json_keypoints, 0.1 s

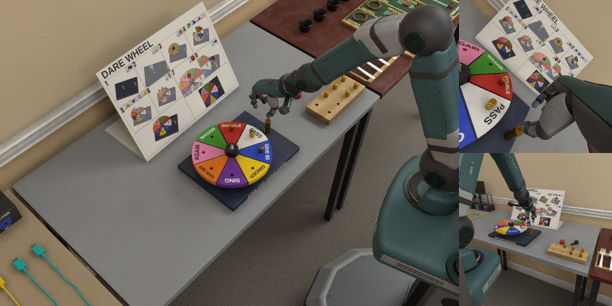R 565 -100 112, 9 -2 -100, 97 -22 9, 19, tips 15 23 124, 15 71 125, 6 43 73. Base. Camera 158 861 1224, 29 -55 -78, -88 -47 -1
{"arm": {"points": [554.3, -97.6, 231.1, 545.6, -95.3, 109.8, 583.9, -104.1, 113.4], "thumb": [15.2, 22.7, 123.9], "index": [15.3, 71.2, 125.4], "middle": [6.5, 43.2, 73.2]}, "base": [0.0, 0.0, 0.000]}

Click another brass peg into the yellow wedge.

{"arm": {"points": [517.9, -149.2, 227.0, 509.2, -146.1, 105.7, 546.4, -159.5, 109.2], "thumb": [15.2, 22.3, 124.1], "index": [15.4, 71.2, 125.5], "middle": [6.5, 43.2, 74.6]}}
